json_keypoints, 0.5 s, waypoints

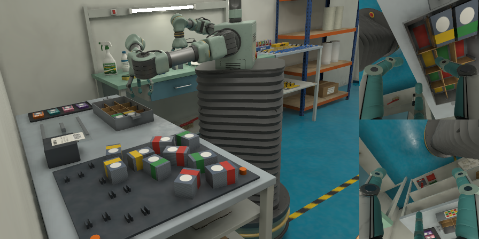R 385 -205 199, 0 1 -100, 10 100 1, 142, tips 0 -82 147, 71 41 147, -71 41 147. L 465 230 125, 1 2 -100, 50 87 2, 76, tips 0 46 147, 39 -23 147, -40 -23 147. Base. Camera -178 1504 478, 31 -89 -34, -95 -31 -8
{"right": {"points": [384.6, -205.6, 318.8, 376.8, -285.5, 198.3, 392.6, -124.2, 199.3], "thumb": [0.0, -81.8, 146.7], "index": [70.7, 40.8, 146.7], "middle": [-70.7, 40.8, 146.7]}, "left": {"points": [464.4, 227.9, 244.9, 489.0, 271.7, 125.8, 441.0, 188.4, 124.0], "thumb": [0.0, 46.3, 146.9], "index": [39.4, -23.5, 146.6], "middle": [-39.6, -23.5, 146.7]}, "base": [0.0, 0.0, 0.000]}

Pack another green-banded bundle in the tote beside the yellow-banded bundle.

{"right": {"points": [383.9, -203.7, 319.4, 376.3, -283.8, 199.0, 391.9, -122.4, 199.8]}, "left": {"points": [393.3, 331.7, 258.7, 418.4, 375.3, 139.6, 369.6, 292.2, 137.9], "thumb": [0.0, 46.8, 147.0], "index": [40.4, -23.5, 146.6], "middle": [-40.9, -23.4, 146.7]}}
